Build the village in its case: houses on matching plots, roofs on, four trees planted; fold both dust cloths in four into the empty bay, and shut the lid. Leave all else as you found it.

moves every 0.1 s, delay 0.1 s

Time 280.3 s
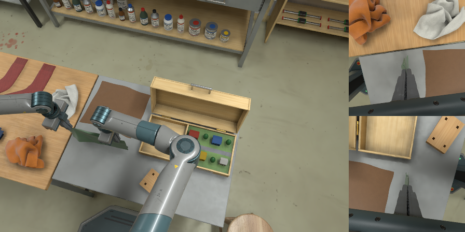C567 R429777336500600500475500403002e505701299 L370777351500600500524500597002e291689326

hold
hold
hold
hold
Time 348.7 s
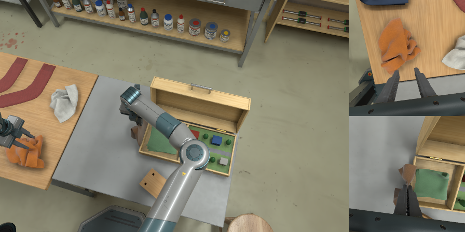C567 R456781359499600500597501476003e515707297 L324780333500600500524500597044e252706289

R529514493501500504500
R529514492502500505500
R529514491502501505500
R529514491502501506500
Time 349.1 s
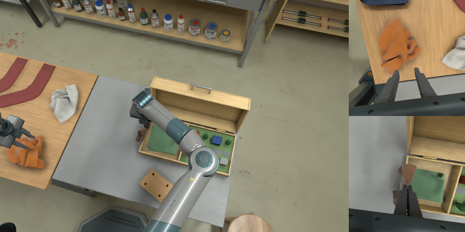C567 R465786357495600501597506476003e524711291 L324780333500600500524500597044e252706289

R529514491502500506500
R528515491502500507500
R528516491502500507500
R527516492502500508500
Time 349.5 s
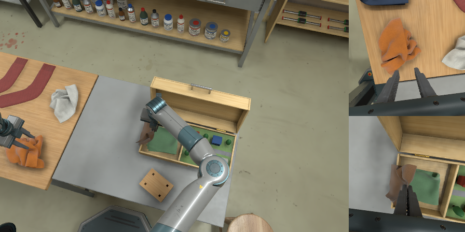C567 R473791355488599503596513475003e532715284 L324780333500600500524500597044e252706289

R527516491502500508500
R527516492502500508500
R527516492502500508500
R526517492502500508500e518513476
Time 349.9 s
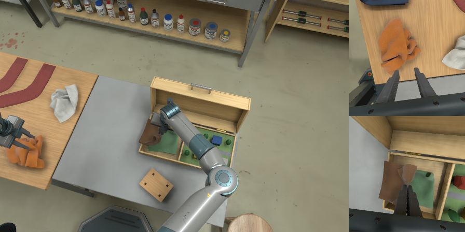C567 R481796352480598505595521476003e539720276 L324780333500600500524500597044e252706289

R525517492503500508500e516511479
R523517493503500508500e514512480
R519516494502500508500
R516515495502501507500
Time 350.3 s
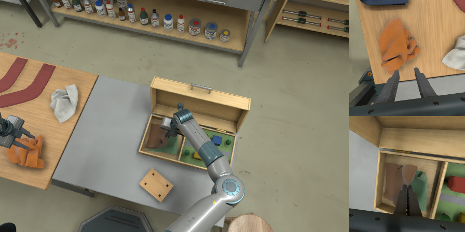C567 R489801351471596507593530477003e544723269 L324780333500600500524500597044e252706289

R512511496
R509509497501500504500
R505505498501500502500
R503503498
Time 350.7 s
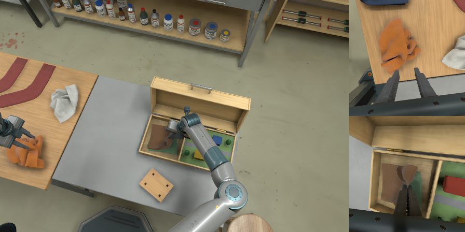C567 R492805350467594508591534477003e545725267 L324780333500600500524500597044e252706289

hold
hold
hold
hold
R500499499500500500513
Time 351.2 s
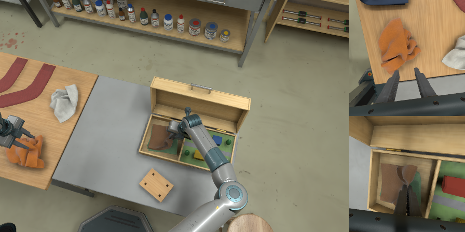C567 R492805350467594509591534477003e546726266 L324780333500600500524500597044e252706289

hold
R500499499500500500512
R500499498499500498500
R501498498498500495519
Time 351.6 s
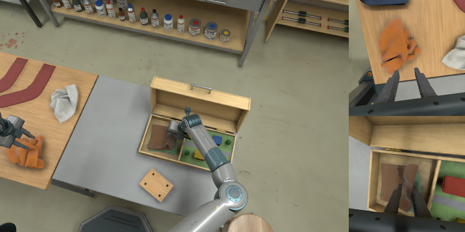C567 R492805350467594508591534476028e546726266 L324780333500600500524500597044e252706289

R500498496497499490500
R500497494497499486505
R497497490497499485500
R497497486497500486500
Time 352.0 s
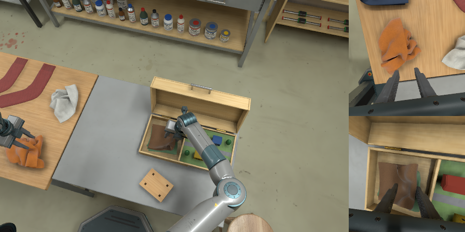C567 R492805349476597506594524476052e544724269 L324780333500600500524500597044e252706289

R495497484497500488500
R496498484497500490504
R496498486498500493500
R497499489498500495500
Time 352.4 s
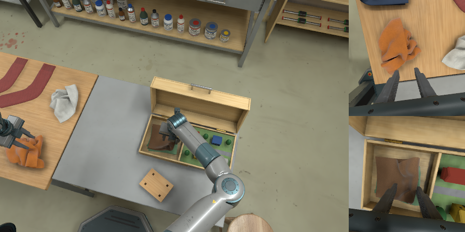C567 R491804344490599503597510476056e543721272 L324780333500600500524500597044e252706289

R498499493499500497500
hold
hold
R500499498
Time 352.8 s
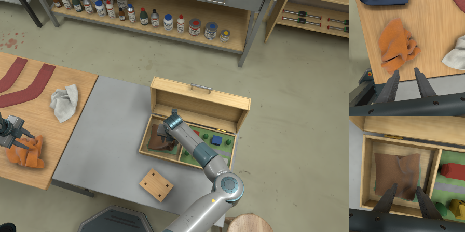C567 R490804343493600502597508476056e542720272 L324780333500600500524500597044e252706289

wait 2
R503499496500500499496
R505500493500500498487
R508500489500500497500
R510500486499500497475
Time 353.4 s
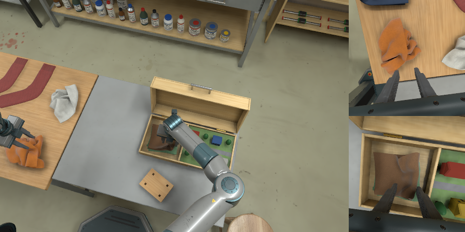C567 R491804341494600502597506476056e543720271 L324780333500600500524500597044e252706289

R513500484499500496500
R514499482499500496483
R513495482499500496500
R511489484499500497500
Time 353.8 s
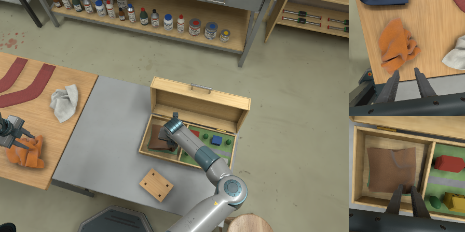C567 R495804336498600501597502476024e545719268 L324780333500600500524500597044e252706289

R507484488
R504480491
R502477494
R501476496
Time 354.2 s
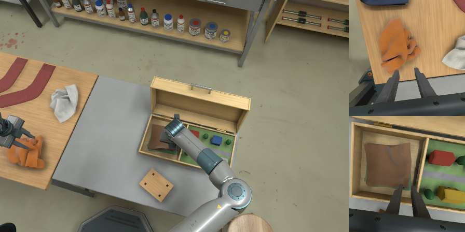C567 R497799333500600500597500476024e547716266 L324780333500600500524500597044e252706289

R502476497
R503476498500500500503
R504476498
R503476499
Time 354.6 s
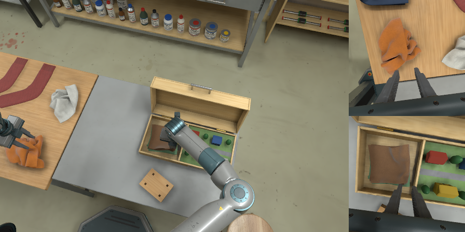C567 R497793333500600500597500476027e548713265 L324780333500600500524500597044e252706289

R504477499e500487501
R503478499
R503481498
R502483498
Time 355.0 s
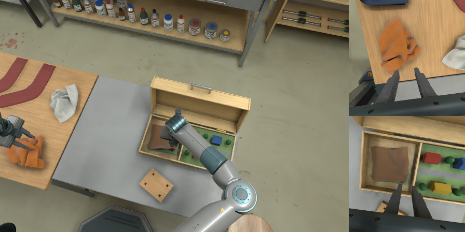C567 R498786333500600500597500476027e549710265 L324780333500600500524500597044e252706289

R502486499
R502490499
R501493499
R501496499
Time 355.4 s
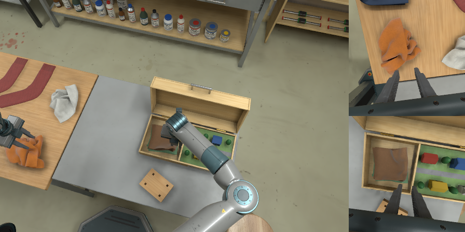C567 R499782333500600500597500476027e549707264 L324780333500600500524500597044e252706289

hold
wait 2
R500498499 L500497499
R500493499e498493503 L500492499e502495503
R500485499e498485503 L500484499e502487503
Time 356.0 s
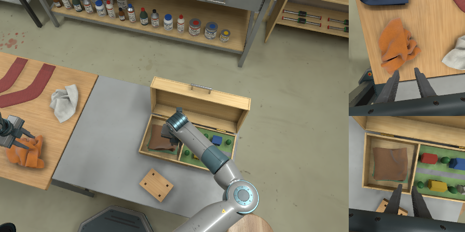C567 R499782333500600500597500476027e549707264 L324780333500600500524500597044e252706289

R500476499e498477502 L501476499e502479503
R500468498e499471502 L501468499e502472503
R500464498e499469502 L501464499e502469502
R501465499e499469502 L500465499e501469502
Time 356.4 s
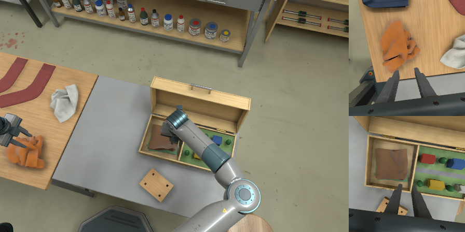C567 R499774333500600500597500476027e549698264 L324772333500600500524500597044e252698289

R501468499e498471502 L500467499e501470502
R501469499e498471502 L500468499e501470502
R500468499e498470502 L500468499e502469503
R500468499e498469502 L500468499e502468503
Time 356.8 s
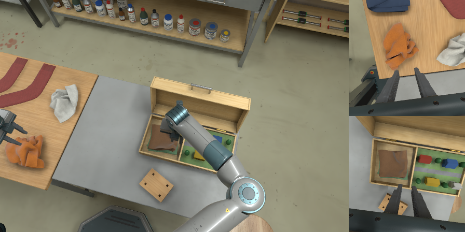C567 R499764333500600500597500476027e549689264 L324762333500600500524500597044e252689289

R500468498e498469502 L500468498e502468503
R500467498e498468502 L501467498e502468503
R500469498e498469502 L501469499e502469503
R501474499e498472503 L501474499e502470503
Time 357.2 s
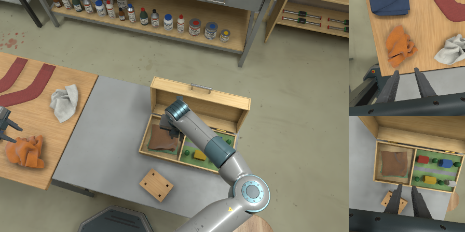C567 R499756333500600500597500476027e549682264 L324754333500600500524500597044e252681289

R501483499 L500483499
hold
hold
L500497499
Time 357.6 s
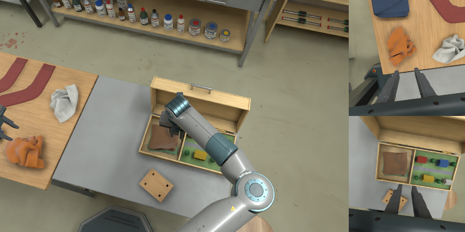C567 R499750333500600500597500476027e549675264 L324748333500600500524500597044e252674289

hold
hold
hold
R500498499500501500500
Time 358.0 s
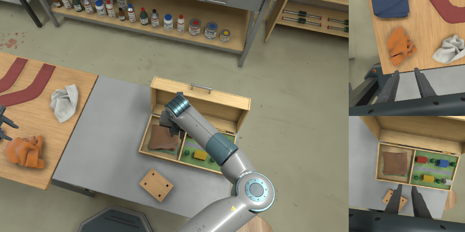C567 R499749333500600500597500476027e549674264 L324747333500600500524500597044e252674289

R501497502501503501500
R503496505503506502500
R505494509505510503500
R508492513507514504500
R510490516508517505500
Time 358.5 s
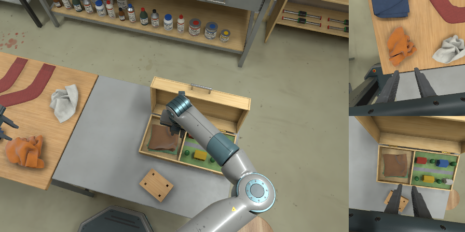C567 R499748334499600502596502471027e550674263 L324747333500600500524500597044e252674289

R511488519509520506500
R511487520510521507500
R511487521510522507500
R512487521510522507500
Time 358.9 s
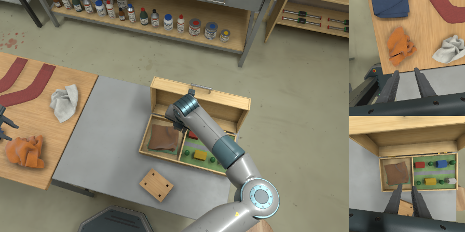C567 R502745340494599512588511454027e552675260 L324747333500600500524500597044e252674289

R512487521510522507500
R512487521511522507500
R513487521511521506500
R513486521511521506500
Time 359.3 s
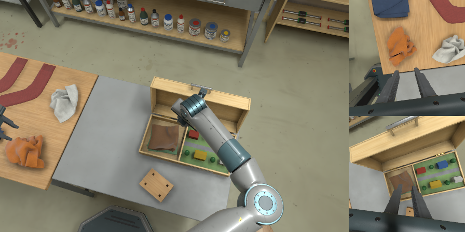C567 R506742347491597523574522436027e554675257 L324747333500600500524500597044e252674289

R513486521510521507500
R513486521510522507500e503500494
R513486522511522507500e502500496
R514486522511522507500e502500496
